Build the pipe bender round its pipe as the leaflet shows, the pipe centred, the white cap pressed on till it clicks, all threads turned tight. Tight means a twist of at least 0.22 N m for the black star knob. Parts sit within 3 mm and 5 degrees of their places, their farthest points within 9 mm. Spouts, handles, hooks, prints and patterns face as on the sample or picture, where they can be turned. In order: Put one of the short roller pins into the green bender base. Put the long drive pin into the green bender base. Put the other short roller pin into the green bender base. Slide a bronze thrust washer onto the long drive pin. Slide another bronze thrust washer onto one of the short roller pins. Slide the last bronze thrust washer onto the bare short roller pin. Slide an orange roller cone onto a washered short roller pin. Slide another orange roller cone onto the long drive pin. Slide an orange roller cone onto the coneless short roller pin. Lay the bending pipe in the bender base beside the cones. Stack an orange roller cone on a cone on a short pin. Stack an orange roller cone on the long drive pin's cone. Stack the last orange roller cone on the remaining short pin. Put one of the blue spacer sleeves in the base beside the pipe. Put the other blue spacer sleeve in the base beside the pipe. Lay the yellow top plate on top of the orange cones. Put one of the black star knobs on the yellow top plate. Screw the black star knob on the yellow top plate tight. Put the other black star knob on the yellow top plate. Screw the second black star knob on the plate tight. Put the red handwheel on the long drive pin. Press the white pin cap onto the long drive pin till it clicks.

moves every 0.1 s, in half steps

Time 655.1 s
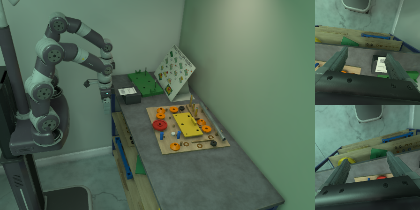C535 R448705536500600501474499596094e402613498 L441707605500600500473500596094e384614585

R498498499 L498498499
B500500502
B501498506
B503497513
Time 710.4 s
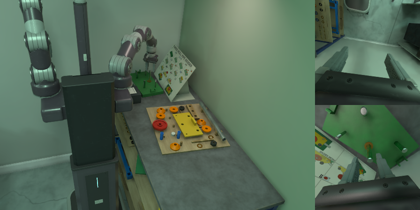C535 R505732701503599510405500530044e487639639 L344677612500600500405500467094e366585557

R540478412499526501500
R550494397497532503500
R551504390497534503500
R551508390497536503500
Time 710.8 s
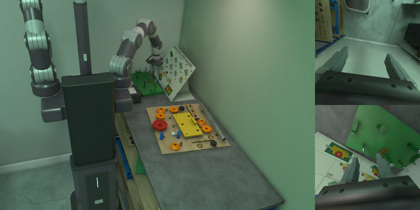C535 R514730685503600509412499547044e493626631 L344677612500600500405500467094e366585557

R550512388497538503500
R548514390499540501500
R548514390497540500500
R550514391496540501500
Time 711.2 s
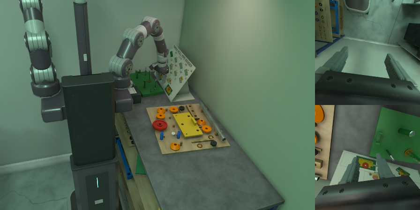C535 R524733663503600507427497569044e501621621 L344677612500600500405500467094e366585557

R547514394497542503500
R547514397499542501500
R544512400497542500500
R541512402497540500500
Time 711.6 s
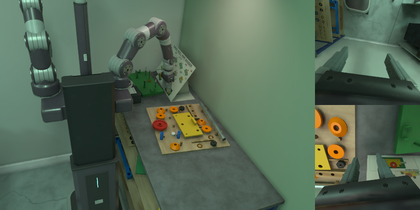C535 R534736642504600505450497587044e509620612 L344677612500600500405500467094e366585557

R541512405499540501500
R540512407499542501500
R541512408499542501500
R540512410497542500500
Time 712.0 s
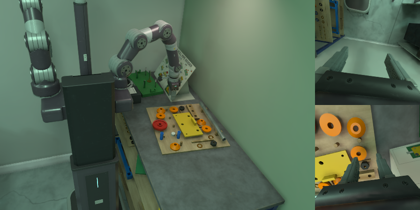C535 R544739621504600504481497598044e517620601 L344677612500600500405500467094e366585557

R538514411497540500500
R538514411499540501500
R538512411499542501500
R537512410499542501500
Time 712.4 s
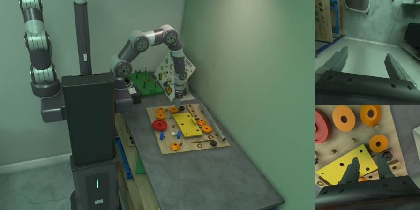C535 R553742603503600502510498599044e524622590 L344677612500600500405500467094e366585557

R537512410499542501500
R538512411497542500500
R540512410497542500500
R538514408499540501500
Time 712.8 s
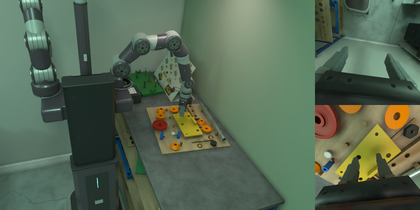C535 R560744587502600501536498593044e529626578 L344677612500600500405500467094e366585557

R541514408500540500500
R541514405500540500500
R541516402499542501500
R544518400499542501500
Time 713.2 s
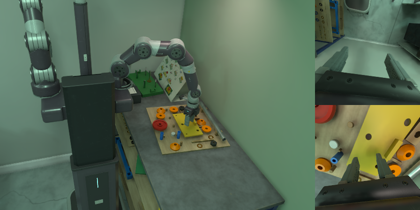C535 R570747566501600501564499577044e534631565 L344677612500600500405500467094e366585557

R545520398497540500500
R545524395497540500500
R544530397499538501500
R540534410499534501500
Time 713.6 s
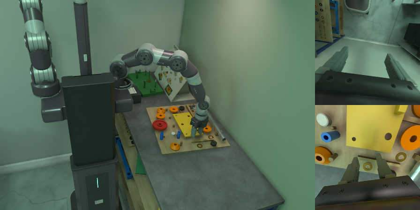C535 R580753545500600501583500556044e537642552 L344677612500600500405500467094e366585557

R528534432499526499500
R517528458499516499500
hold
hold
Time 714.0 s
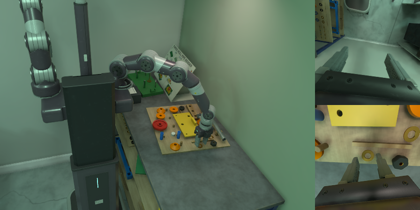C535 R584758535499600501589501545044e538651546 L344677612500600501405500467094e366585557

hold
hold
hold
hold
R499500501
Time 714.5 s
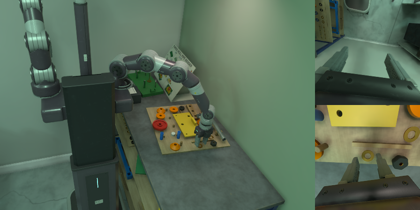C535 R584758535500600500589500545044e538651547 L344677612500600500405500467094e366585557

R499500504
hold
hold
hold
R497508500
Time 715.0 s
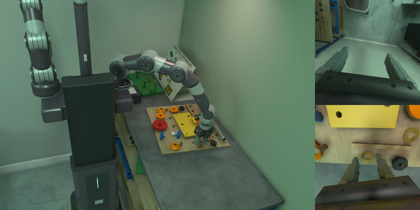C535 R584758535500600500589500545044e538651547 L344677612500600500405500467094e366585557

R497516503500500497500
R497514503
hold
hold
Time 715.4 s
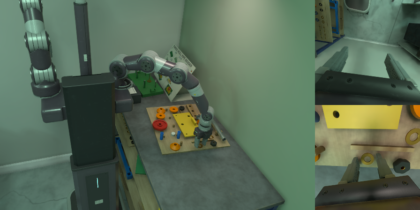C535 R584761536501600500589499545044e539653547 L344677612500600501405500467094e366585557

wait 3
R499500501
R499502501
R497504500
R497504500
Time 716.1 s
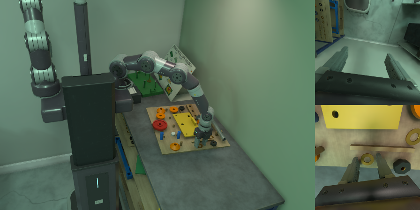C535 R584762536501600500589499545044e539653547 L344677612500600500405500467094e366585557

R497504500
R499502501
R497498500
hold
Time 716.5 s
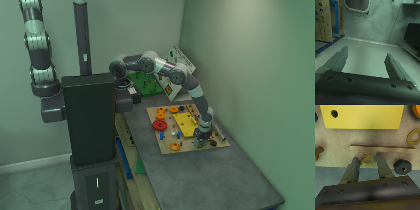C535 R584762536501600500589499545044e539654547 L344677612500600500406500467094e366585557

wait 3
R499498501
hold
hold
R499498501500500500460
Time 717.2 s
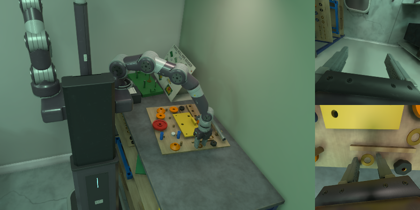C535 R584762536501600500589499545044e539654547 L344677612500600501405500467094e366585557

R499498501500500500460
R497498500500500500467
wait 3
R499494501
R496474504
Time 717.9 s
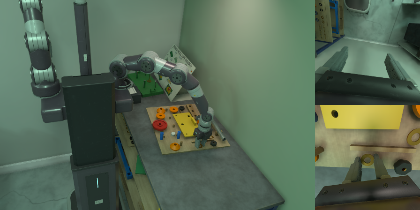C535 R584762536501600500589499545033e539654547 L344677612500600500405500467094e366585557

R493452510500496500500
R479448533500488500500
R462456558499480501500
R449464579499472501500
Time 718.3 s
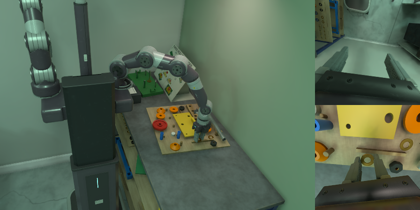C535 R580753542501600500585499552033e537642551 L344677612500600501406500467094e366585557

R442470592501468501500
R439476598501464501500
R439480598501462501500
R439484595501460501500
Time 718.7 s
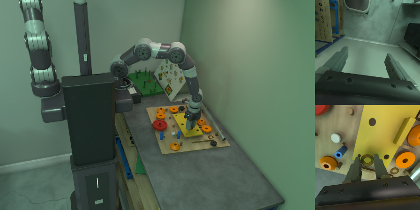C535 R568748561501600499570500571033e533631563 L344677612500600500405500467094e366585557

R440486593501460501500
R443486590501460501500
R445488586501460501500
R448488583501460501500
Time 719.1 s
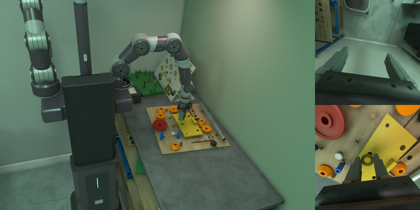C535 R557746580501600500547500588033e529625576 L344677612500600500405500467094e366585557

R449488579501460501500
R450488578501460501500
R452488576501460501500
R452488576501460501500
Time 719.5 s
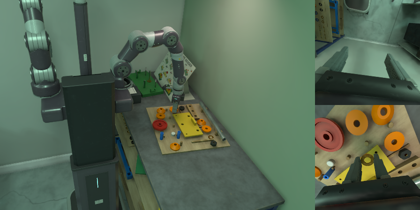C535 R547744596501600500521500598033e523622588 L344677612500600500406500467094e366585557

R453488575501460501500
R452490573501460501500
R453490575501460501500
R453490575501460501500
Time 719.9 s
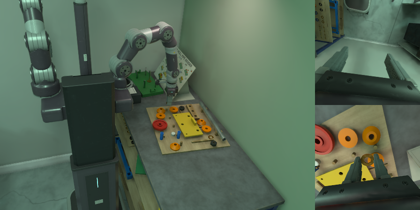C535 R537742612500600500492500600033e516620599 L344677612500600500405500467094e366585557

R453488572501460501500
R452488573500460500500
R452488576500460500500
R453490578501460501500
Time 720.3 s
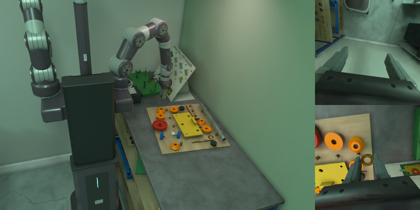C535 R528740627501600499465501594033e508619609 L344677612500600500405500467094e366585557

R452490579501458501500
R450488581501460501500
R449488582501460501500
R446488585501460501500
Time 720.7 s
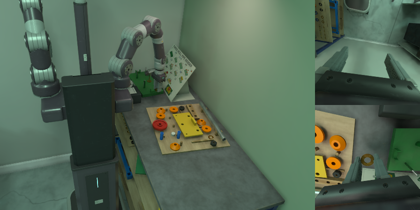C535 R517738644500600499440501580033e500619618 L344677612500600500405500467094e366585557

R445488586501460501500
R445490589501460501500
R443492593501460501500
R440496596501460501500
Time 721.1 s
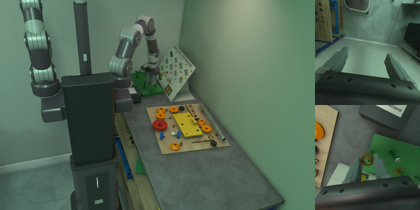C535 R507736659500600499422501562033e491622626 L344677612500600500405500467094e366585557

R442502595501462501500
R452510576503470500500
R463516557503480500500
R479512530503488500500
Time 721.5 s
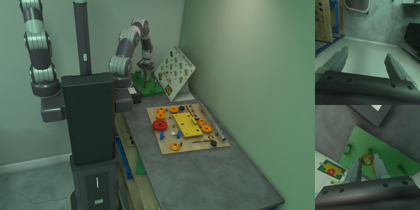C535 R496738678500600499409501541033e484629634 L344677612500600500405500467094e366585557

R493504510
hold
hold
hold
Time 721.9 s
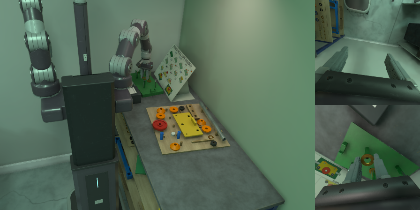C535 R495738680500600500408500539033e483630635 L344677612500600500405500467094e366585557

hold
hold
R499498496
hold
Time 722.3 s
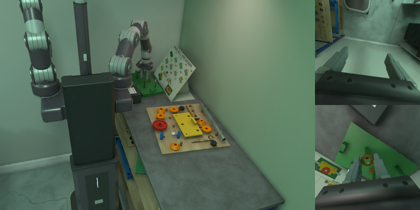C535 R495738680500600500408500539033e483630635 L344677612500600500405500467094e366585557

hold
hold
hold
R503506497
R504514496
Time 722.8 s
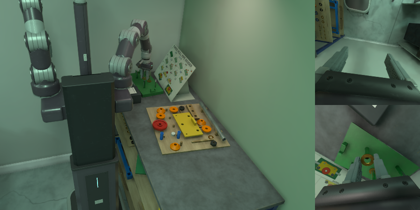C535 R495739680500600500408500539033e483630635 L344677612500600500405500467094e366585557

R503518494
R500516497
R499516499
R497520497
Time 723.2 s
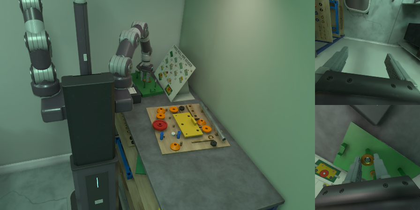C535 R496742679500600500408500539033e484633636 L344677612500600500405500467094e366585557

R499536496
R500548497
R500552497
R500548497
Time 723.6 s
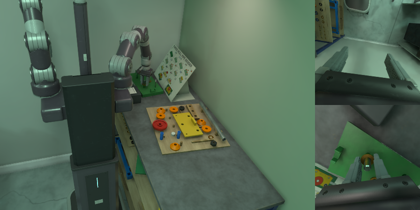C535 R495751679500600500408500539033e485641638 L344677612500600500405500467094e366585557

R499534499501500501500
R497520497
hold
R499500496
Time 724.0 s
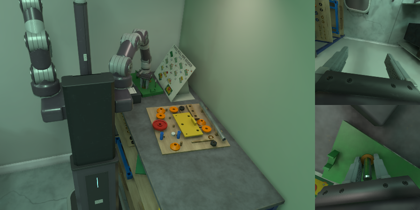C535 R495758679499600500408499539033e485645639 L344677612500600500405500467094e366585557

R500498497
hold
hold
R500498497500500500510
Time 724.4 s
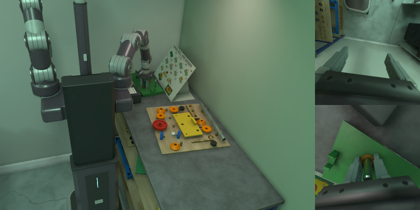C535 R495758679499600500408499539038e485646639 L344677612500600500405500467094e366585557

R500498497500500500508
R499492499
R499468499
R499438499
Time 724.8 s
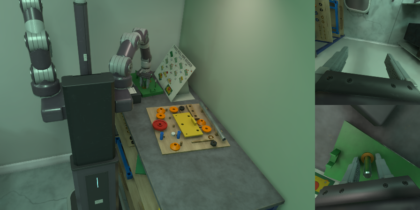C535 R495756679499600500408499539041e485644639 L344677612500600500405500467094e366585557

R501414496500502500500
R507406490500504500497
R525428469499514499500
R547460448499526499500
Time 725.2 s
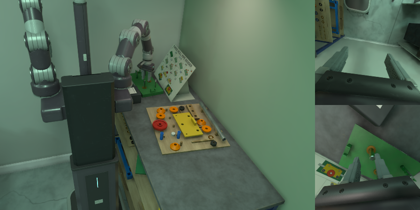C535 R499738675500600500411500545038e485629634 L343677612500600500405500467094e366585557

R561482434499536499500
R567492428499540499500
R567496425499540499500
R565500424499540499500
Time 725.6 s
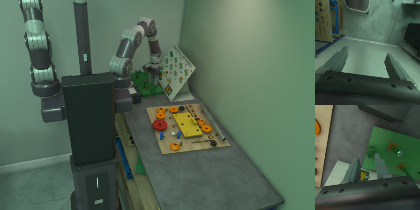C535 R513737661500600500427500568038e494624626 L344677612500600500405500467094e366585557

R564502425500540497500
R562504427500540497500
R561504431501540499500
R559506429501540499500
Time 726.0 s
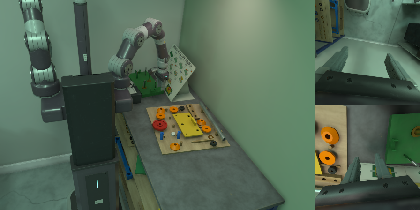C535 R526739647501600501449500586038e503622619 L344677612500600500405500467094e366585557

R559504429500540497500
R558504431499540499500
R559504429499542499500
R559506429499540499500
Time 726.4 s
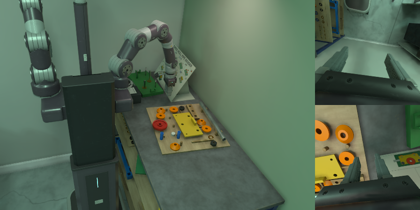C535 R539740633502600500476500597038e511623611 L344677612500600500405500467094e366585557

R559506429500540497500
R558506431500540497500
R559504429500540497500
R559504429499540499500
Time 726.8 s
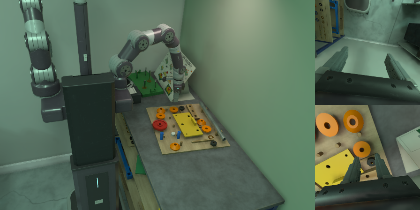C535 R551741619502600500505500600038e519624601 L344677612500600500405500467094e366585557

R559504429497540497500
R559506429499540496500
R562506427499540496500
R564506422499540499500
